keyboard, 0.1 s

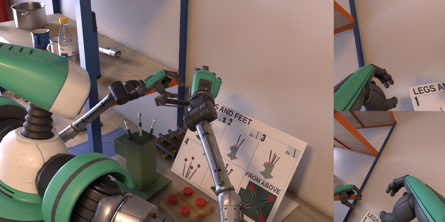R 93 485 1026, -1 59 81, 24 -79 57, 44, tips 15 17 124, 24 76 125, 6 76 125, -10 40 67, -21 39 60. L 47 604 1262, 79 57 22, -34 71 -62, 28, tips 15 -25 124, 24 -68 125, 6 -68 126, -10 -40 66, -21 -39 60. Base. Camera 897, 1 48 88, 100 -1 0

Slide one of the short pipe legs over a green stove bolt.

R> a4 f18 s3 k2 q1 l2 L> a1 f17 w4 k1 e1 j4 x1
